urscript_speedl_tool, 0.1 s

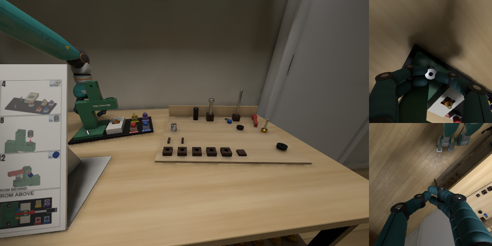R 353 -68 -76, 0 100 0, -80 -1 60, 0, tips 0 -7 145, 12 3 146, -12 3 146. L -401 218 508, -1 100 -3, 67 3 74, 13, tips 0 17 131, 12 -13 131, -12 -13 130. Base. Head 37 26. Camera 267, 0 44 90, 100 0 0

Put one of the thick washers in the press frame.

speedl(in_tool([0.000, 0.000, 0.000, 0.00, 0.00, 0.00]), a=5) # right
rq_move(255) # right
set_thumb([0.000, 0.000, 0.000]) # right
set_index([0.000, 0.000, 0.000]) # right
set_middle([0.000, 0.000, 0.000]) # right
speedl(in_tool([-0.001, 0.002, 0.024, 0.00, 0.00, 0.00]), a=5) # left
rq_move(255) # left
set_thumb([0.000, 0.000, 0.000]) # left
set_index([0.000, 0.000, 0.000]) # left
set_middle([0.000, 0.000, 0.000]) # left
set_base([0.000, 0.000, 0.00])
set_head([0.00, 0.00])
